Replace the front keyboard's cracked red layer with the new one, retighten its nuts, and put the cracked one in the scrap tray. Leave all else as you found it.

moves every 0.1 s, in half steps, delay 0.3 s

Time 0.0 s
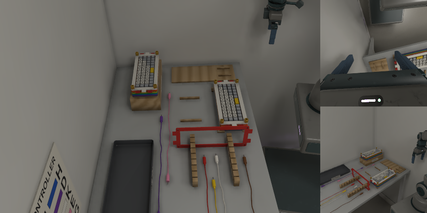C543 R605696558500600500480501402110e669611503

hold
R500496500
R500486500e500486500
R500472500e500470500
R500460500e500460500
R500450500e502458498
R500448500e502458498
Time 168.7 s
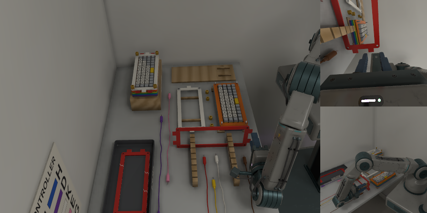C543 R566725438503500600500400500031e591650418

R500500502
R503502519498498500500
R505502535
R504502539
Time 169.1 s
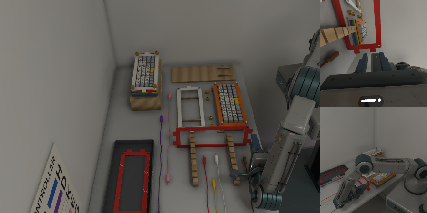C543 R566725438503500600500400500031e591650418

R503502533498498500500
R502500527
R501500522
R500500514
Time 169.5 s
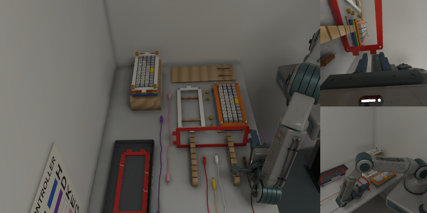C543 R567725445501501600500400501031e590647419

hold
hold
R500500500
R500500500500500500469
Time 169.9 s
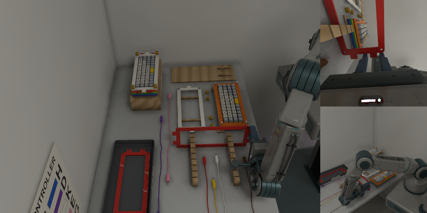C543 R567726448501501600500400501031e590645420

hold
hold
hold
hold
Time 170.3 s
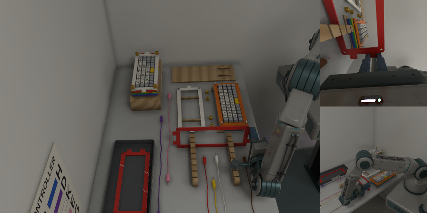C543 R567726448501501600500400501017e590645420

hold
R500486500
R500472500
R500462502
R500462502
R500464500
R500468500
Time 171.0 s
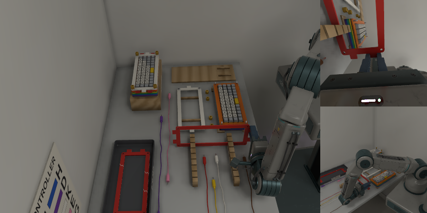C543 R567722448501502600500400502017e590641421

R500480500
hold
hold
hold
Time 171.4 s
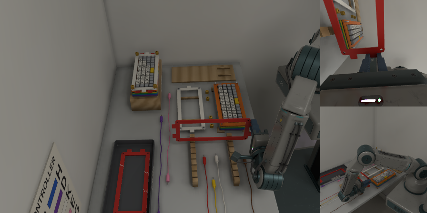C543 R567715448500502600500400502017e591636423

R500484500
R502468502498504500500
R503466507488512500500
R502478512477522503500e493452531
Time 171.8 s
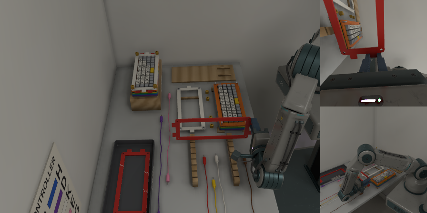C543 R567713448501501600500400501017e591635423

R504496517469532505500
R504510517464538509500
R504518517462540510500
R504520517462540512500
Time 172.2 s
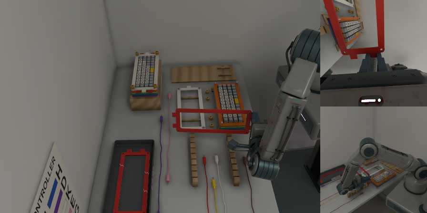C543 R567708450512513598501401513017e591628428

R504520515463540517500
R502518514462540521500
R498516514464540523500
R498516512466542525500
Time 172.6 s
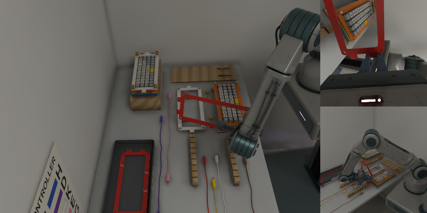C543 R568713454540544581519410539017e584616442

R496518512470542528500
R494516513471542530500
R492516513473542532500
R492516513475542535500e529454551
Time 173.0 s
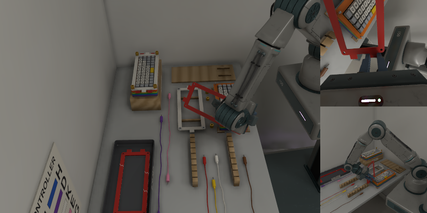C543 R568716457550569552548428550017e584606455

R490514515478542539500e536456546
R488512514482542540500e538458544
R487512516484542542500e538462540
R485512518487542543500
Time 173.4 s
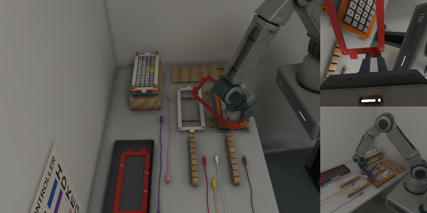C543 R567720459544586525575449543017e587599464

R485510520492542541500
R485510518494538538500
R488516514497528530500
R492524511499520522500
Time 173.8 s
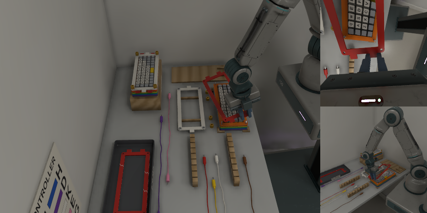C543 R563722463516599503597483516017e597589474

R495532507500512512500
R497538504501506506500
R498538502
R500532500
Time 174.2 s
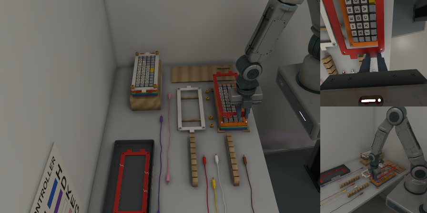C543 R561726465500600500600500500017e598588474

R500518500
hold
R500500500
hold
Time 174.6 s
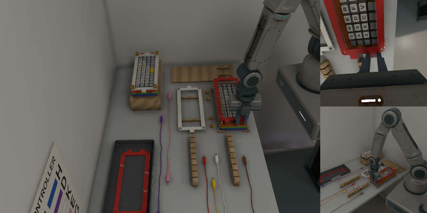C543 R561734465499600500600501498017e591593472

hold
R502500498
R505500497500498498500
hold
R502500500
hold
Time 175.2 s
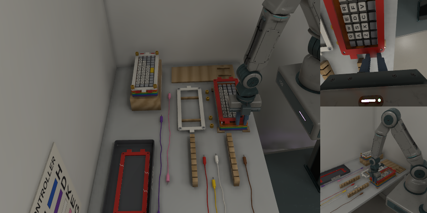C543 R561734465499600500600501498017e591593472

hold
R500500500500502500500
hold
hold
R498502500502502502500
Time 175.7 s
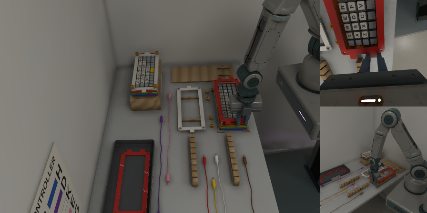C543 R562734465500600500600500499017e591593472

R498504500
R500506500
R502508500
R502510500
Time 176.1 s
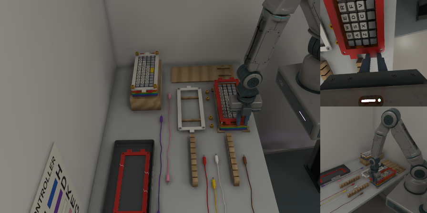C543 R562735465499600500600501498017e591593472

R500512500
R500512500
R500512500
R500510500
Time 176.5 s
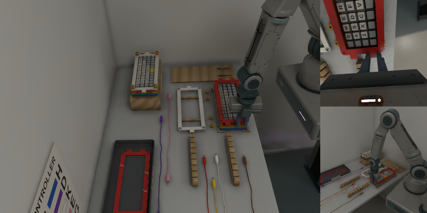C543 R562736465499600501600501498017e590594470

R500510500498500500500
hold
hold
hold
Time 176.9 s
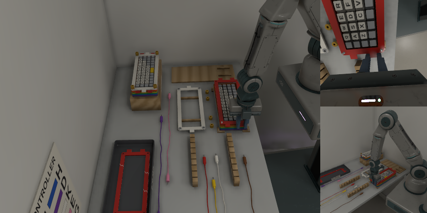C543 R562739465499600501600501498017e587596470

R500496500
R500494502
R500494502500498500500
hold
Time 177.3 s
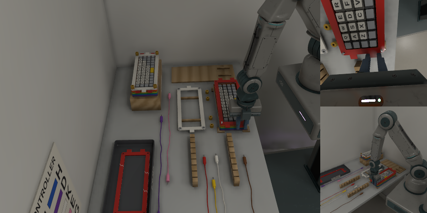C543 R562739465499600500600501498017e587596470

hold
hold
R500500500
R500500500500500500500
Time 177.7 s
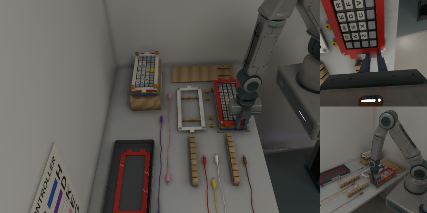C543 R562739465499600500600501499017e587596471

R500500500498500500500
R500500500496500501500
R500502500496500501500
R500502500496500499500
R502502500496500499500
R502502500496500499500
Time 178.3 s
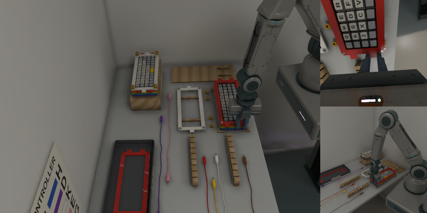C543 R562739465498600498600502499017e586595474

R500502500
hold
R500500500
hold
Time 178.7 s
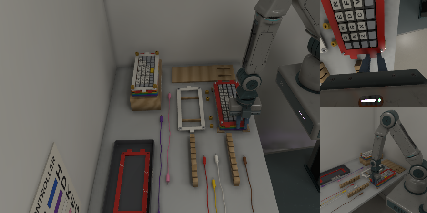C543 R562739465499600495600501499017e585596476

hold
hold
R500500500500500500511
hold
hold
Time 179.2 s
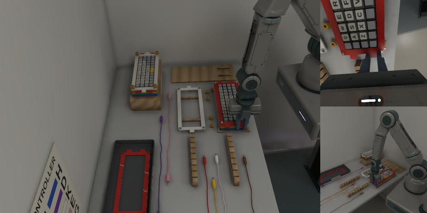C543 R562739465499600495600501498017e584596477

hold
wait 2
R500482500
R496466501
R475458502
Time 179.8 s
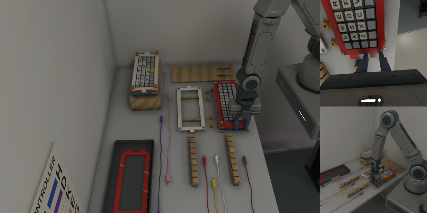C543 R562739465499600495600501498028e584596477

R447462500
R419478500502500500500e496506489
R405494502
R398500503504500499500
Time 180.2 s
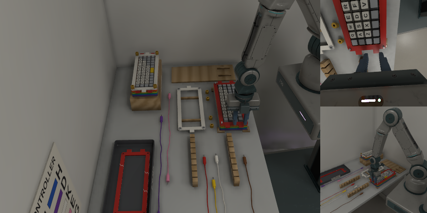C543 R556731465499600495600501498028e590592478

R398500505
R398500503502500500500
R401502501502500500500
R409512502
